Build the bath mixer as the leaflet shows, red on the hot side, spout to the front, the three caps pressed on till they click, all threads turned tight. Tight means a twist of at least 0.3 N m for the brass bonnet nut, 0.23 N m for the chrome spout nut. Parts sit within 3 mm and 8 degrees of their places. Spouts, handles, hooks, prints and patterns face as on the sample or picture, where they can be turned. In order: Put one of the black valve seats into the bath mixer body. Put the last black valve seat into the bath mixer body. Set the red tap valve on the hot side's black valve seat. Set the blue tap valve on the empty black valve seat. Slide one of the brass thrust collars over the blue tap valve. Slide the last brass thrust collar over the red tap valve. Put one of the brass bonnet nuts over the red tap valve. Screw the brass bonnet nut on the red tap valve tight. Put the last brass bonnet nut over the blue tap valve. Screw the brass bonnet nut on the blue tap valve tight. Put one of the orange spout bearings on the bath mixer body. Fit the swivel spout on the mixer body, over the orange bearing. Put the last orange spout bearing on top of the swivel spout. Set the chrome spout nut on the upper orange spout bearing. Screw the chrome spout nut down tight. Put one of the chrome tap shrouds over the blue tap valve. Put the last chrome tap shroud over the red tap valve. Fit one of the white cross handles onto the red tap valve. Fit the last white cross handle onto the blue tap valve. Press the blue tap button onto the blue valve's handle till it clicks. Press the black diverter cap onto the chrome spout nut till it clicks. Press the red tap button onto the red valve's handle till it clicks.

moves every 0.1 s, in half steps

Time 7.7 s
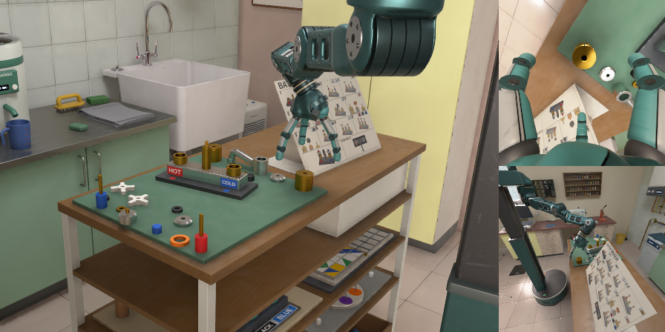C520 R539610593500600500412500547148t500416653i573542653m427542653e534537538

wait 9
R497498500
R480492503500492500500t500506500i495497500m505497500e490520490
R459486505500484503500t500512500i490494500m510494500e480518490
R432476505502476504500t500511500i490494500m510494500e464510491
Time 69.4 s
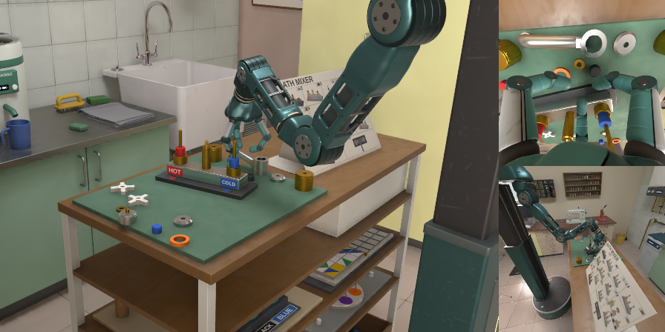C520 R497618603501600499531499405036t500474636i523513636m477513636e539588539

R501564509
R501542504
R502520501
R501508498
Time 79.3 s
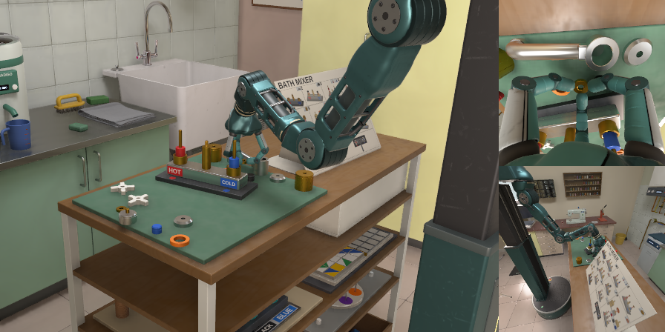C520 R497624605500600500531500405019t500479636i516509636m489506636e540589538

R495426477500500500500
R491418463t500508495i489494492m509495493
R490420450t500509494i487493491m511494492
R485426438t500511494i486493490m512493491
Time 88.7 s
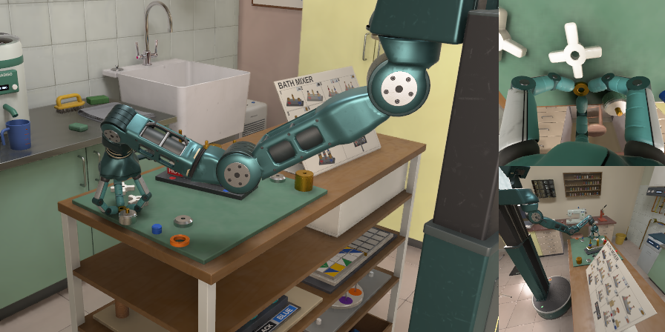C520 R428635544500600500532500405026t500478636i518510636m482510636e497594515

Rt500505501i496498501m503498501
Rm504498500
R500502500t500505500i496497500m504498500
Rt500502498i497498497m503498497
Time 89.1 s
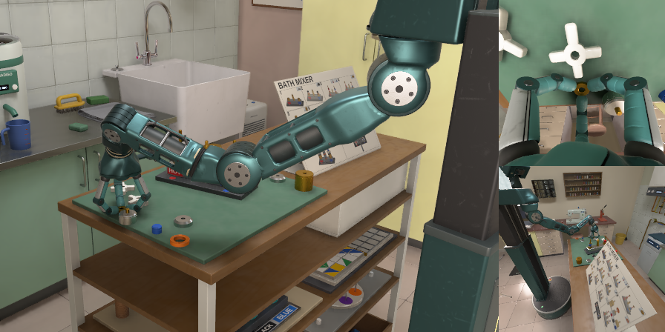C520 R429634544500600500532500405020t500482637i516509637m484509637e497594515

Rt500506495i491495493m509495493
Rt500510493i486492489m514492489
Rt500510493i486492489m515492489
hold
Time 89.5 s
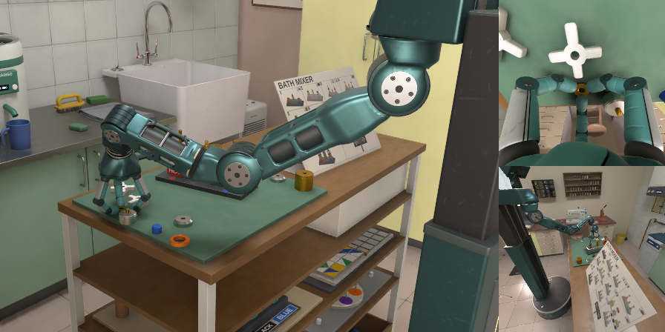C520 R429635544500600500532500405019t500482636i515509636m485509636e497594515

R500500500
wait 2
R500496500
R502480505502502501500
R506462513
R518446534500508500500
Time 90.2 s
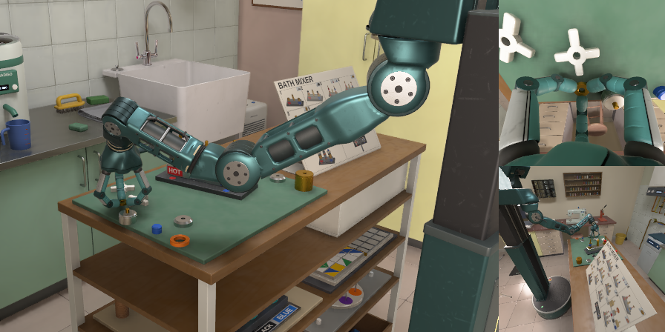C520 R429629546500600501531501405019t500482636i515509636m485509636e497594516

R528436554500512500500
R535436569500516500500
R540438575500518500500
R541442578498518499500
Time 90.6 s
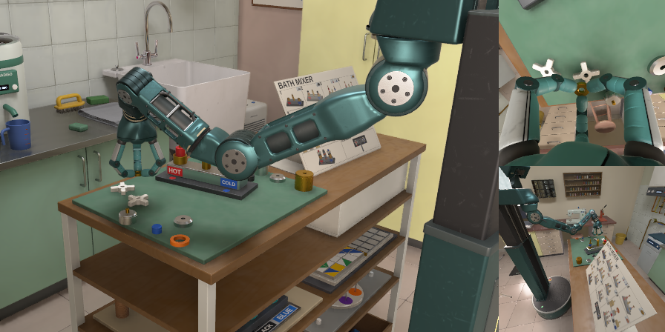C520 R437616560499600500519501402019t500482636i515509636m485509636e496590523

R543444578501518498500
R542446580501520498500
R544450581500520500500
R544450583500520500500
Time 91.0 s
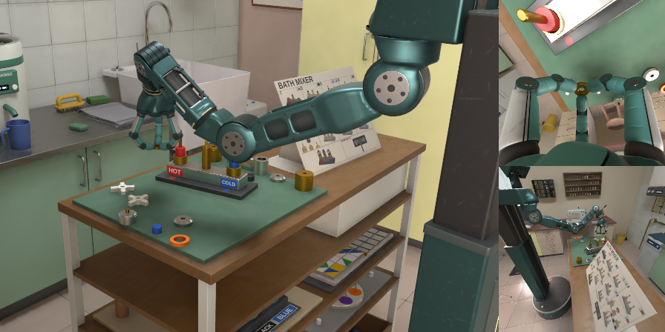C520 R446605577499600500505500400019t500483636i515509636m485509636e497585534

R544452583500520500500
R542458580500518500500
R540464573500516500500
R530474555501514498500
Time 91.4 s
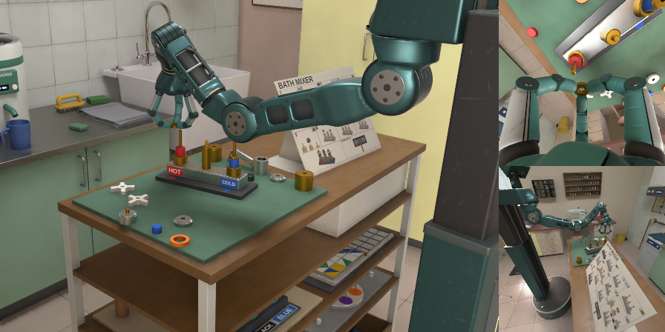C520 R455597593499600500492500400019t500483636i515509636m485509636e499577545

R519484536501510498500
R509494518
hold
R500500500502500501500
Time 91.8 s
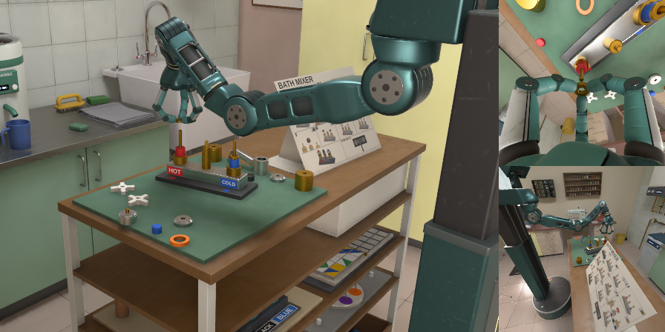C520 R456595596500600500489500401019t500483636i515509636m485509636e500574548

hold
hold
R500514500
R499528502498500499500
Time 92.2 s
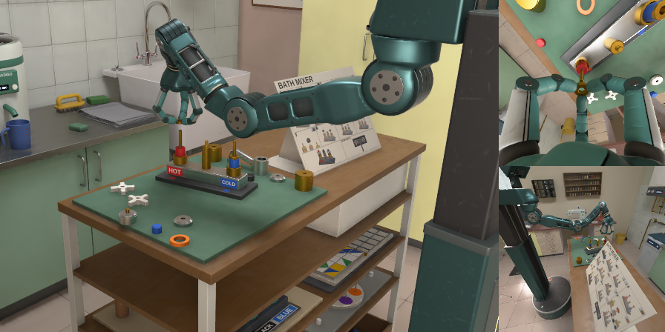C520 R456597597500600501489501401019t500483636i515509636m485509636e500575548

R499530502
R500522500
R500516500
R500516500
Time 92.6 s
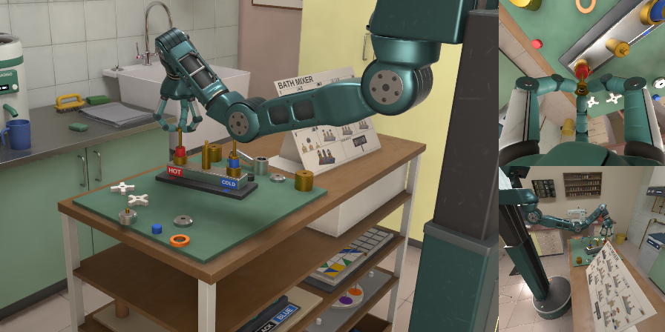C520 R456602597500600500489500401019t500483636i515509636m485509636e501578547

R500524500
R500532500
R500540500
R500544500
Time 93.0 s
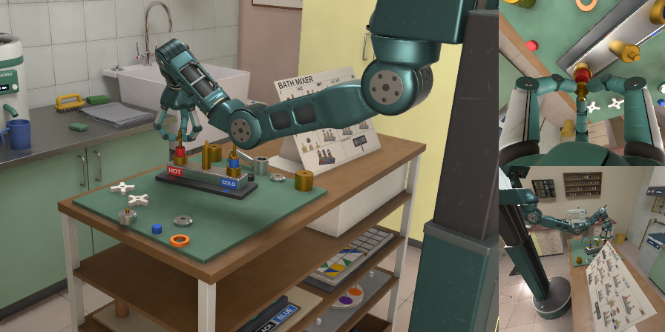C520 R456609597500600500489500401018t500483636i515509636m485509636e502581546

R501536498
R500524500
R500510500
hold
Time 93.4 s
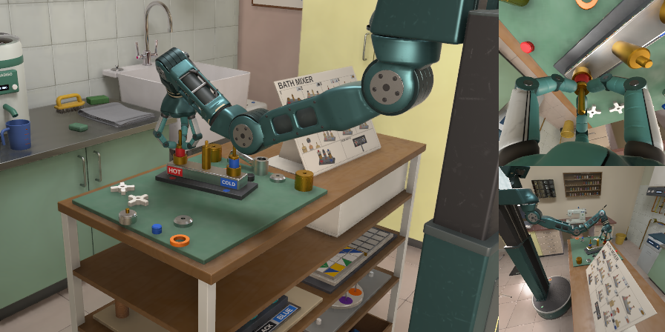C520 R456613597500600500489500401019t500483636i515509636m485509636e503584546

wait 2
R500502500t500505497i492496495m508496495
R500500500t500500501i499500500m501500500
Rt500499500i501500500m499500500
R500498500t500498500i502501500m498501500
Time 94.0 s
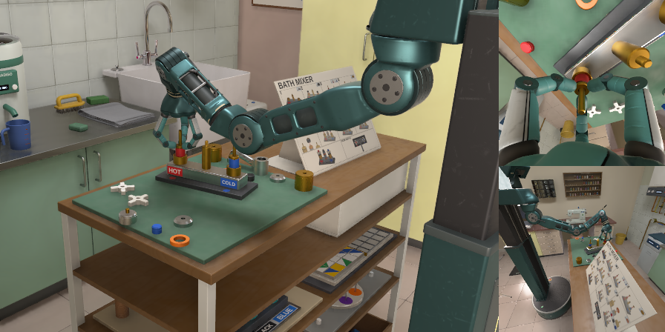C520 R456613597500600500489500401021t500481636i516509636m484509636e503584546

R500492500t500498500i502501500m498501500
R500482500t500497500i502501500m498501500
R501466503t500496500i503502500m497502500
R506450508t500498500i502501500m498501500
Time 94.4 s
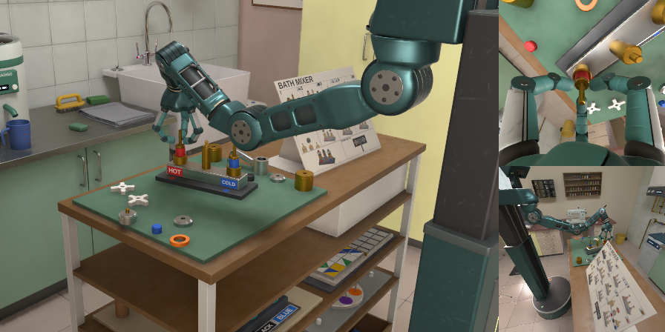C520 R456608597500600500489500401028t500477636i519511636m481511636e503582546

R517438531500504500500t500494500i506504500m494504500
R532442555500508500500t500489502i510506502m490506502
R543474578501510503500t500489504i510506504m490506504
R549514591501512503500t500493503
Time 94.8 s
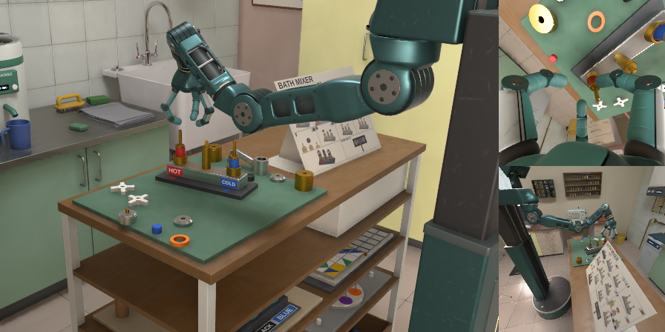C520 R463600609499600500483500401050t500467639i528516639m471517639e504574553

R550544593502514501500
R548556588502512501500
R542564580502510501500
R537562572502510501500
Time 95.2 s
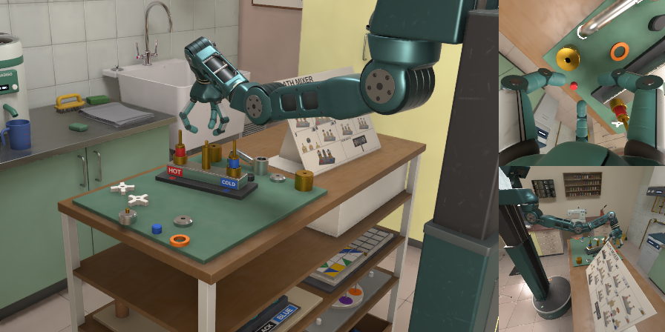C520 R473612627499600500475500403053t500465640i530517640m470517640e511572562

R528550554504508501500
R519534536
R509518518502502501500
hold
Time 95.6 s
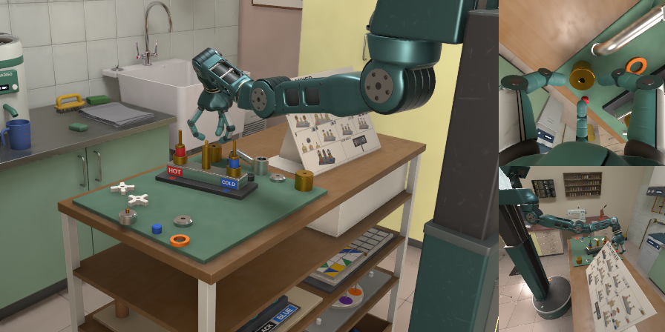C520 R477618634499600502472501404053t500465640i530517640m470517640e514569566

hold
hold
hold
R500514500
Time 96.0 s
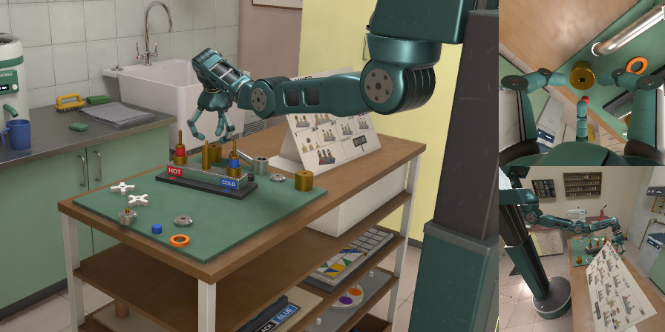C520 R476618634499600502472501404053t500465640i530517640m470517640e514569566

R498526499
R498534499
R497532501t500501499i500500499m501500499
R500526500
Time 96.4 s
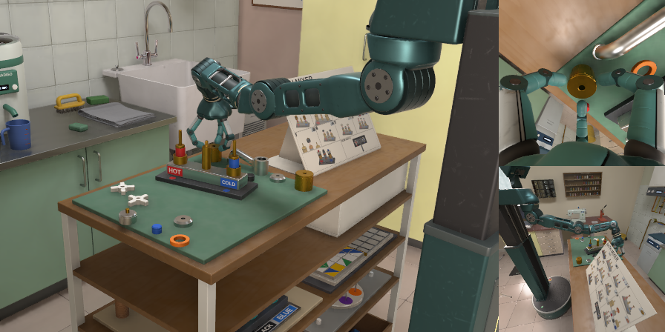C520 R476625634499600502472501404052t500466639i530517640m470517640e514570565

R500516500
hold
R500502500
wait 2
Rt500504498i496497497m504498497
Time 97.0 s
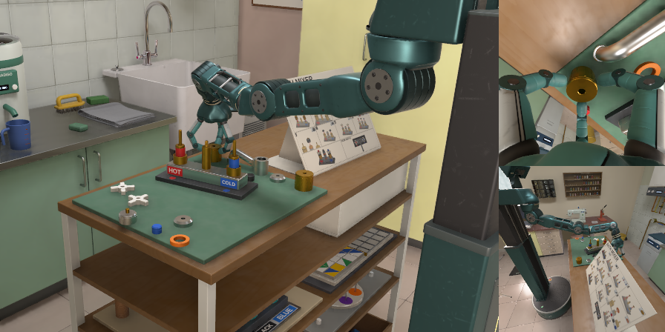C520 R476626634499600502472501404051t500466639i530517639m471517639e514571565

hold
R500502500i496498498m504498498
Ri497498499m504498499
R500500500t500499501i497498498m503498498
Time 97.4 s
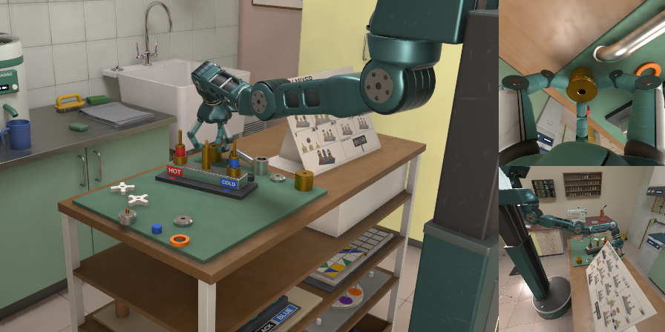C520 R476626634499600502472502404044t500469637i526515637m474515637e514571565

Rt500505498i489494494m510494494
Rt500511495i483490490m516491490
Rt500513494i482489489m518490489
hold
R500498500
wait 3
R500496500
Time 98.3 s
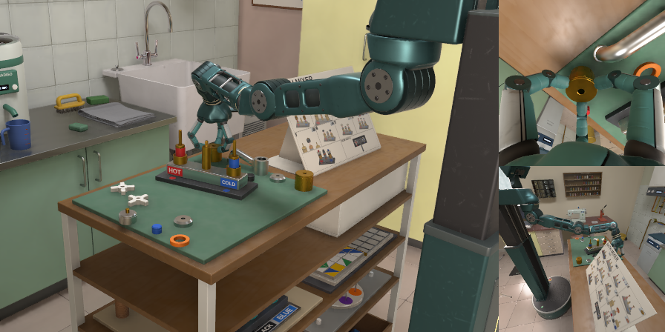C520 R476626634499600502472501404040t500471637i524514636m476514635e514571565

R501486498
R499468497
R495444490502496501500
R487420476500488500500
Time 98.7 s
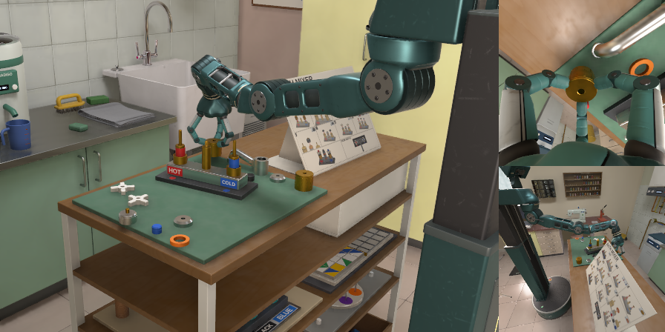C520 R476620634499600502473502404040t500471637i524514636m476514636e514571565

R479412457500480500500
R471414443500474500500
R466424433498470499500
R461428428498466499500
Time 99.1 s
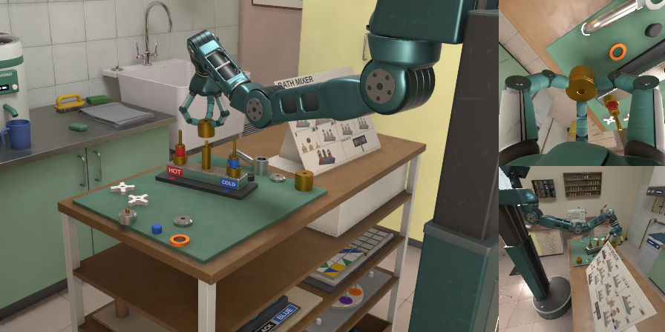C520 R470603623498600502490502401040t500471637i524514636m476514636e511574561

R459434422500464500500
R458442420500464500500
R459454422498464499500
R460464425498464499500
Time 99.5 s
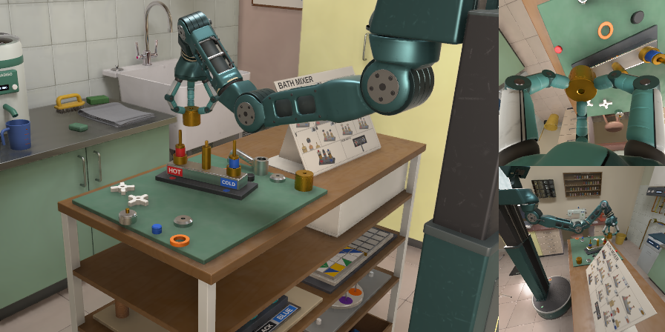C520 R462591606498600502516502401040t500471637i524514636m476514636e505575555

R468482440500470500500t500513493i483489489m516489489
R478502459499480502500
R488510479497490501500i483489489m516489490
R496506492i483489489m516489490
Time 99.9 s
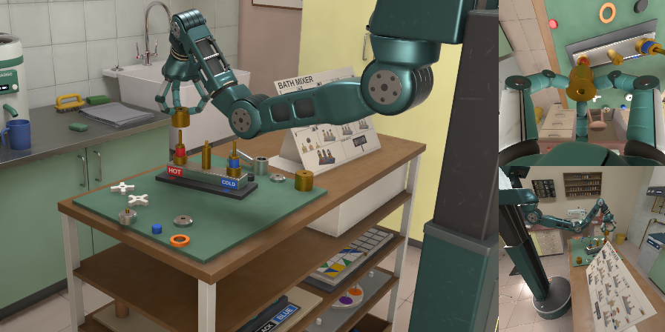C520 R456590597497600501532502405040t500471637i524514636m476514636e503577550

Ri483489489m516489489
Ri483489489m516489489
Ri484489489m516489489
Ri484489489m516489489
Ri484489489m516489489
Ri484489489m516489489
Ri484489489m516489489
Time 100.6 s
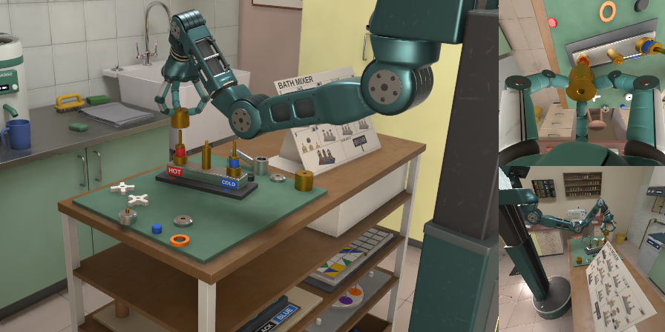C520 R456590597497600500532501405040t500471637i524514636m476514636e503577550

R501510498i484489489m516489489
R501528498503500499500i484489489m516489489
R501544498i484489489m516489489
R501550498i484489489m516489489
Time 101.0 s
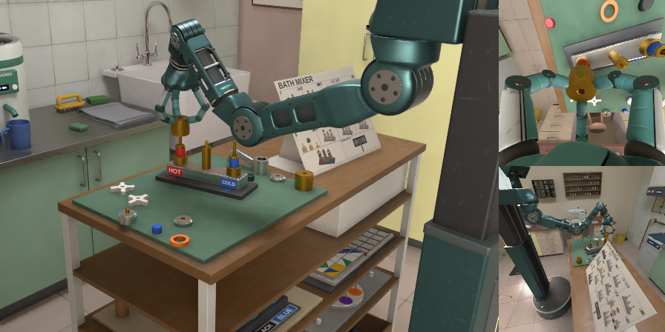C520 R456597597498600501532502405040t500471637i524514636m476514636e504581549

R501544498i484488489m516489489
R501530498i484488489m516489489
R500518500i484488489m516489489
R500516500i484488489m516488489
